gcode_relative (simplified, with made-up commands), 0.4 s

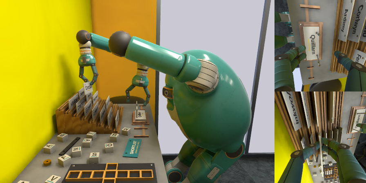R 562 -71 213, -9 10 -99, -99 8 10, 0, tips 0 -7 145, 12 9 147, -12 9 146. L 313 -68 104, 18 0 -98, 98 -9 18, 77, tips 0 47 146, 12 -46 147, -12 -46 147. Base. Camera 367 946 414, -5 -97 -24, -100 6 -1

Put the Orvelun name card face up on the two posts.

T1 G91 G1 X-52.8 Y-17.0 Z-10.9 A4.5 B15.4 C0.2 S0.0
T1 M100 (index) 0.0 -1.6 -1.5
T2 G91 G1 X23.4 Y-0.8 Z49.6 A1.4 B-11.0 C-3.9 S76.6
